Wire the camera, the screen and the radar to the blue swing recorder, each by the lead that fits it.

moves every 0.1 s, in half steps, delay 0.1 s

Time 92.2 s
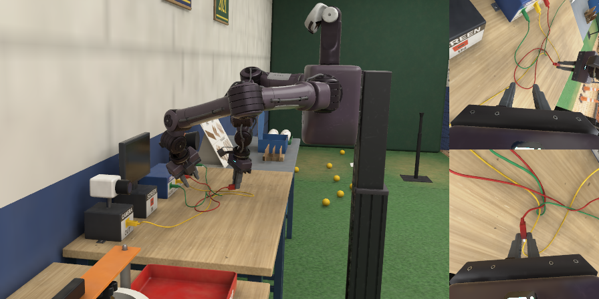C511 R515624731487597521449475583011e532518779 L474606679525576560574445539036e518526596

R474490483515448514500e488486462 L507502508511496488500
R473488481513446515500e492484470 L505500509511496488500
R473488478510446515500e496488480 L506502510509496489500
R473488478509448516500e500494497 L508504512511496491500
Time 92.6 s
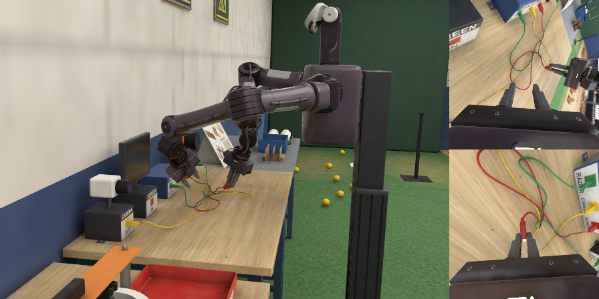C511 R508622727469592522424461553011e529514770 L475607681529568567567436536036e518528597

R472488474506448519500 L510506518509498492500
R471490472506448519500 L513510521508498493500
R468490469503448519500 L513512521505498496500
R467488465501448520500 L510512518
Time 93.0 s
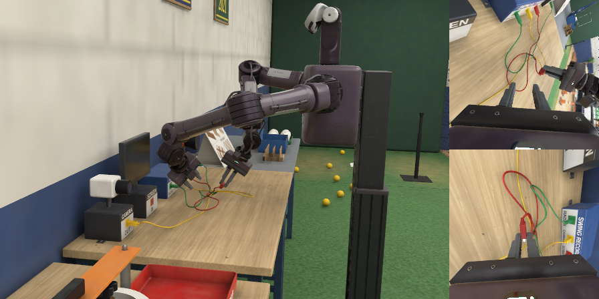C511 R501620721450586511416449518011e529512769 L477609684532562571563429533036e518532598

R464488462500446518500e513500539 L506508513
R460490458497446518500e519520561 L505504509
R452488449496448520500e521534564 L504502505
R447486443495448518500e520536554
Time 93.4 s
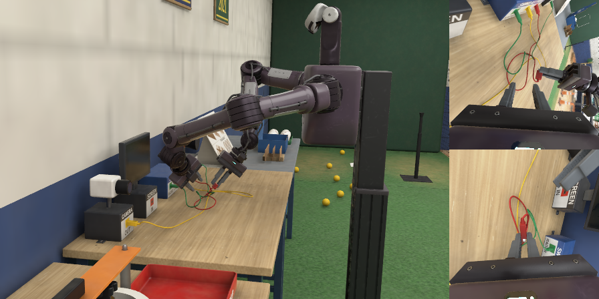C511 R492618711438578488424437485011e532512777 L478611687532562572562429533036e517534598

R442486439495458515500e512542532 L503498500
R443488441494470511500e502544511
R459494456497482505500e493528492
R475496474
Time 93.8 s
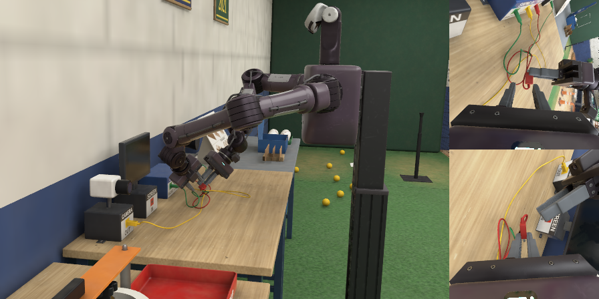C511 R479616698437571468437430467011e534521784 L478611687532562572562429533036e518534598

R489496488498498501500
hold
hold
hold
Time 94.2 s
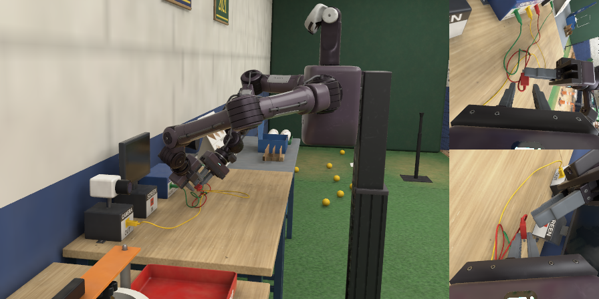C511 R477615696437570467438429467011e534522783 L478611687532562572562429533036e518535598

R503500500
hold
hold
R501498502500490500500 L516490491500490500500
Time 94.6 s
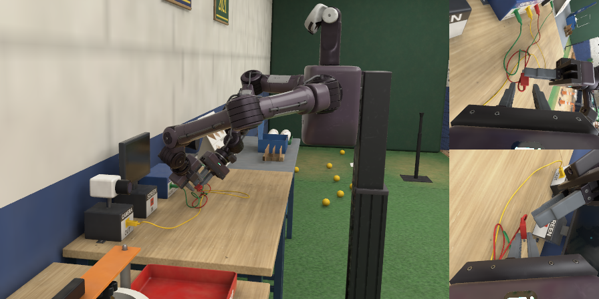C511 R477615696437570467438429467011e534522782 L478611687532562572562429533036e518535598

R500498500500478500500 L528480483500480500500
R502496499500466500500e511506525 L528480483500466500500
R503496497500458500500e518514532 L521486490500454500500
R503498500497456500500e515518529 L513492499500450500500
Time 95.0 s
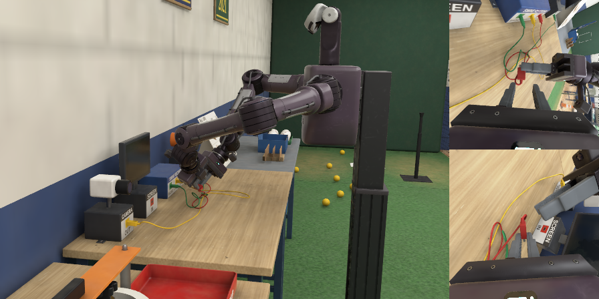C511 R477615696445571456445430455011e535521786 L482608683517562576555429545036e526535587

R503500500497456500500 L507496505500452500500
R503500500500462500500 L503506513500458500500
R503498500500468500500 L501512520500466500500
R501498502500478500500 L503514521500480500500
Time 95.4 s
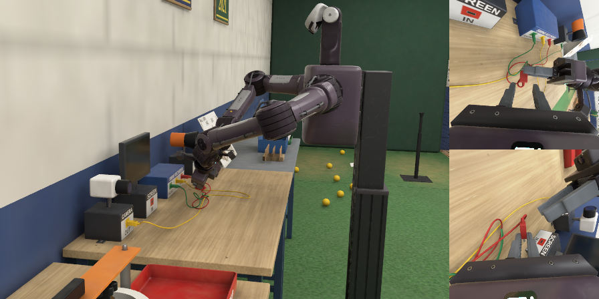C511 R477615696461571441461429441011e538523790 L484608685491562578536429561036e537537578

R501500504500486500500 L501514520
L502508514
hold
hold
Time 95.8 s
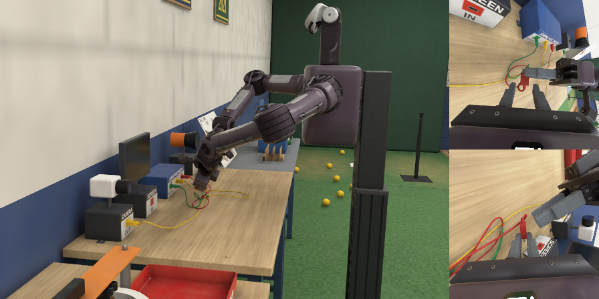C511 R477615696467571437467429438011e537522789 L483611688486562577532429563036e537539579

hold
hold
R507498518500494500500 L517492514500496500500
R513496536500486500500e517506525 L532484531500492500500
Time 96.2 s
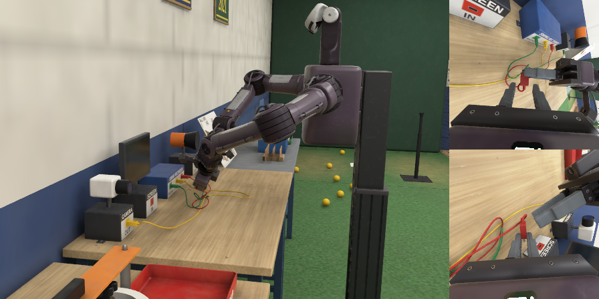C511 R477615696467571437467429437011e537522789 L484610688486562577532429563036e537539579

R518496548500476500500e523512536 L543480553500484500500
R521498551500468500500 L545484567501474502500
R519496547500468500500 L528498566501470502500
R514494541498474501500e513504515 L505510554500470500500e469530538
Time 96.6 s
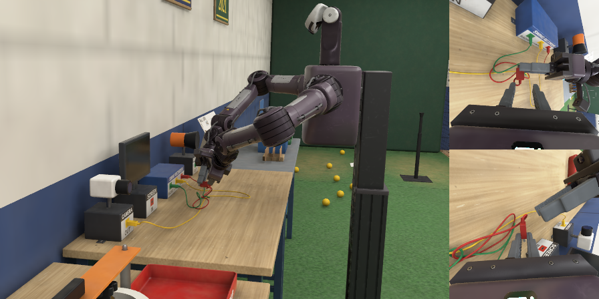C511 R481615706480571432480429432011e542523795 L492607700474562574523429567036e536542580

R512500532500484500500 L496516535500478500500e474522531
R508500522 L495512518498488501500
R506498510500498500500 L498506507500494500500
hold
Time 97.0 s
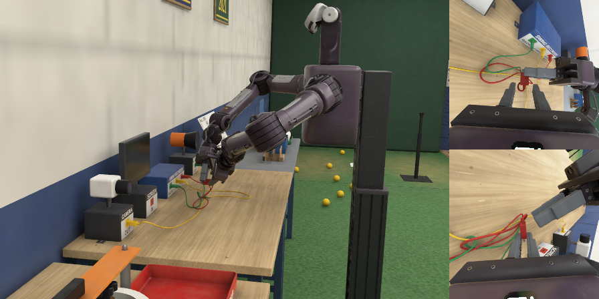C511 R483615712487571430487429431011e545522799 L491610707464562570513429570036e532547586

hold
hold
hold
hold
L493510517498500501500
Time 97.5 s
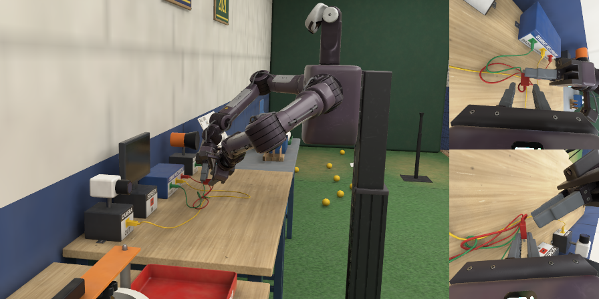C511 R483615712487571430487429431011e545522799 L491610707464562570512429569036e532547586

L487522530
L488522532
L491516524500500500464
L498508513
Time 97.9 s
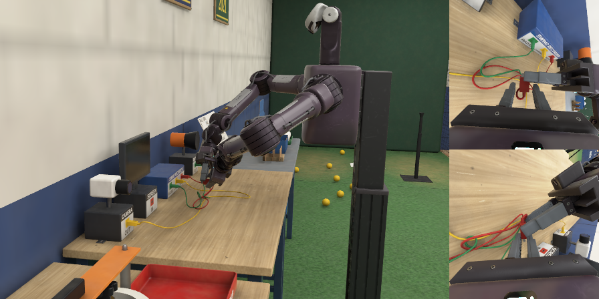C511 R483615713487571430487429431011e545522799 L488615713464562569513430570036e528550591

hold
hold
hold
hold
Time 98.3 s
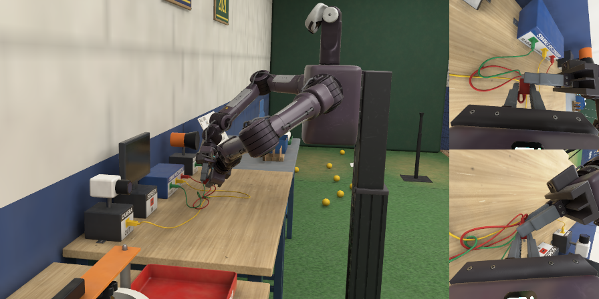C511 R483615713487571430487429431011e545522799 L488616713464563569513430570022e528552593

hold
hold
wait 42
R503502497502498499519
hold
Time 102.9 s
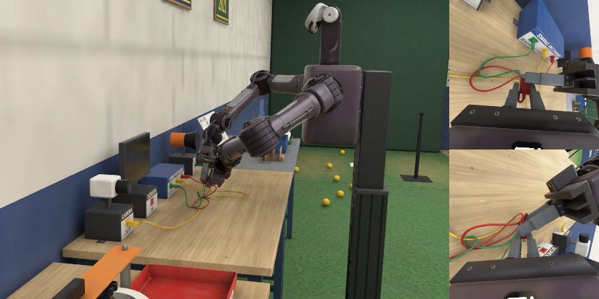C511 R483614713486570430487429431011e545522799 L488616713464562569513430570022e528552592

hold
R503500500
hold
hold
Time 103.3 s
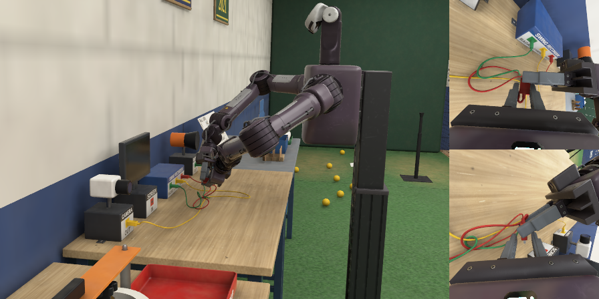C511 R483615712487571431487430430030e545522799 L488615714464562570514429569022e528551592

R501496502
R503484513
R507472526 L502500496499498498500
R509466532 L491504481490502501500
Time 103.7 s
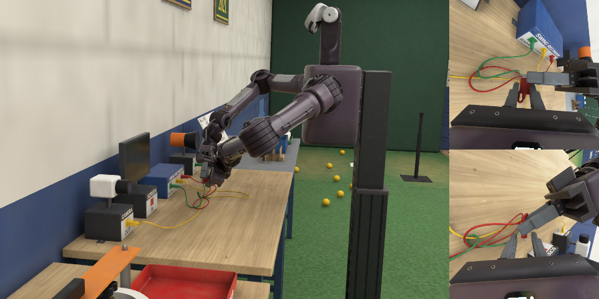C511 R483613714487571431487430430030e545521799 L488615713464562570514430570022e528551592

R509466532 L481508463476504503500
R506466532 L470512447461500504500
R508468530500500500530 L459516435451494508500e469470522
R508468533 L453518427444492509500e461472537
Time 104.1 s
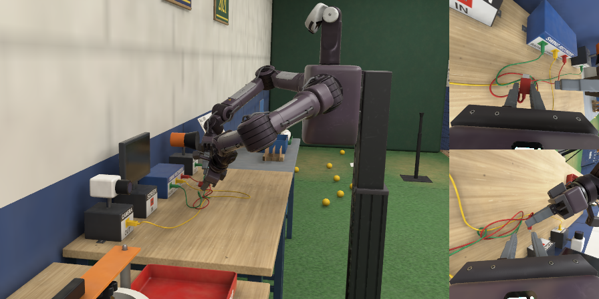C511 R485605722487571431487430430030e552516806 L481618703462576553519451585022e524546593

R508466533e526498520 L448518426443492510500e459476547
R509468532 L440518422444494509500e460480551
R508468530 L433520420447494509500e464486553
R507470526 L431524433463496506500e476494542
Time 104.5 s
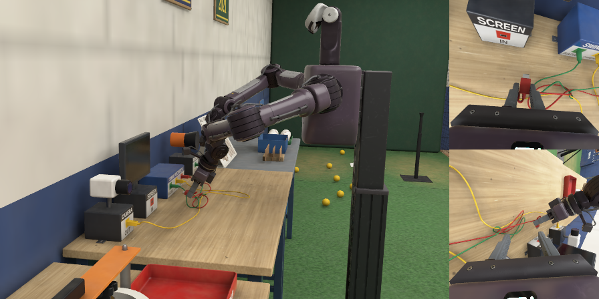C511 R486599729487571431487429430060e557515809 L470622688455587522520486597022e518542600

R507474520 L434526452480496504500e487502527
R505482514 L449520472491496502500e491506521
R504490507 L470514489e493506517
R503494503 L487506498e495504512
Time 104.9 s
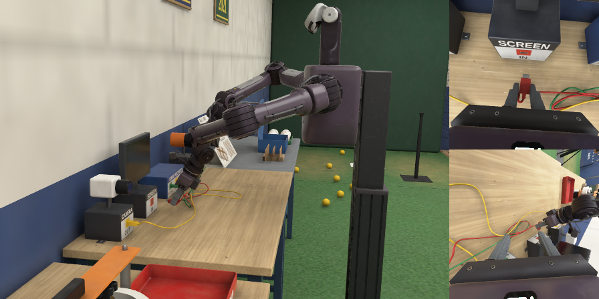C511 R487594733487571431487429430060e561512812 L457627680453588509520500598022e515541605

L497500497
hold
hold
hold
hold
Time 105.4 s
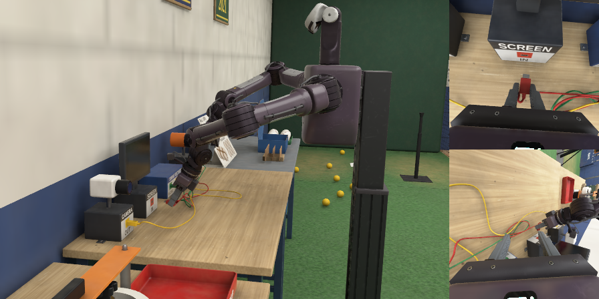C511 R487594734487571431487429430060e562512812 L456627680453588509520500598022e515542606

R503498497
L500500497
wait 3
L476500497500494500500
L453500498
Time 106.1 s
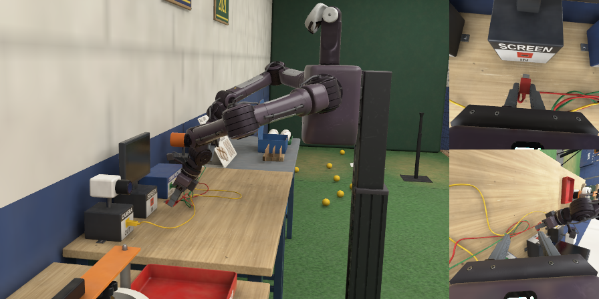C511 R487594733487571431487429430060e562512812 L456628680453588509520500598022e515542606

R502500499 L456498501502494499500
L470498502
L479498503
L483498502
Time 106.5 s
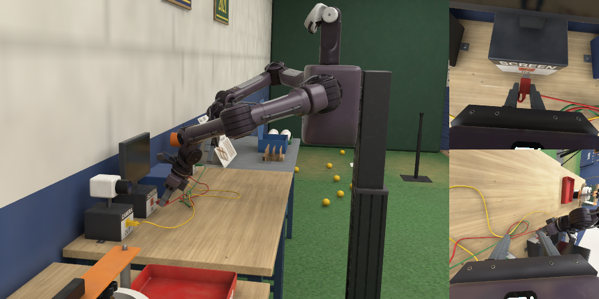C511 R487594733487571431487429430060e562512812 L447628680453588509518500598022e513542610

L482498500
L476498500
L479498497
L485498498500498503500
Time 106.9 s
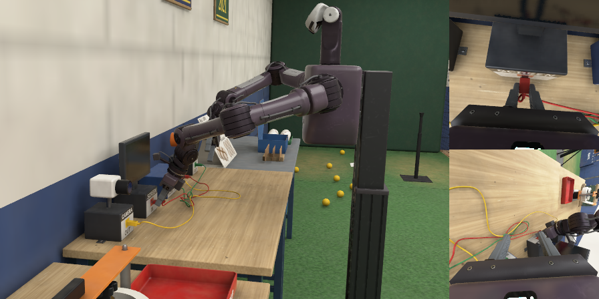C511 R487593733487571431487429430060e561512812 L443628681454588509518500598020e512543613

hold
hold
hold
L480496499
L472496501e491494521
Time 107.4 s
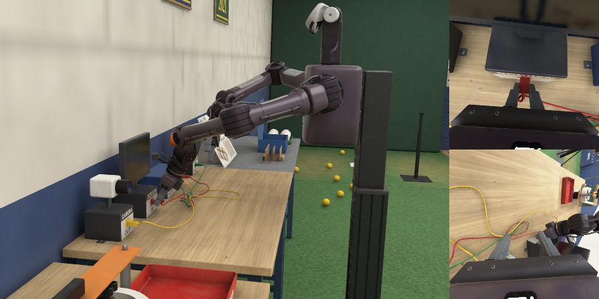C511 R487594733487571431487429430060e561512812 L443628681454588508518500598020e512543614

L469498501
L470500499
hold
hold
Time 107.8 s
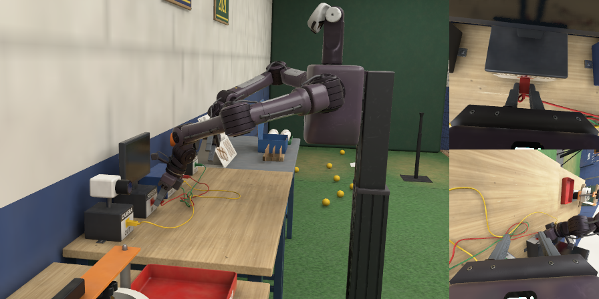C511 R488593733487571431488429430060e561512811 L443628681455589508518500598020e511542615

hold
hold
L486498499
L499498496
L505496496
